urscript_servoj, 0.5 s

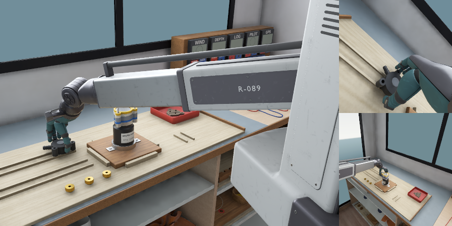R joints -42 76 235 -14 -41 22, 662 526 41, 0 -1 -100, 89 45 0, 81, tips 15 0 122, 21 97 121, 4 94 123, -12 95 119, -28 95 102. Torso joints 710. Base. Camera -399 533 572, 87 -31 -38, -32 -95 3
servoj([-0.7276, 1.3339, 0.235, -0.2446, -0.7195, 0.3890])
rq_move(34)
set_thumb([0.015, 0.000, 0.122])
set_index([0.021, 0.097, 0.121])
set_middle([0.004, 0.094, 0.123])
set_ring([-0.012, 0.095, 0.119])
set_little([-0.028, 0.095, 0.102])
set_torso([0.710])
set_base([0.000, 0.000, 0.0000])

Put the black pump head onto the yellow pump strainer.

servoj([-0.7274, 1.3341, 0.235, -0.2440, -0.7195, 0.3875])
rq_move(73)
set_thumb([0.015, 0.007, 0.122])
set_index([0.021, 0.083, 0.123])
set_middle([0.004, 0.087, 0.123])
set_ring([-0.012, 0.081, 0.119])
set_little([-0.028, 0.084, 0.106])
set_base([0.000, 0.000, -0.0002])
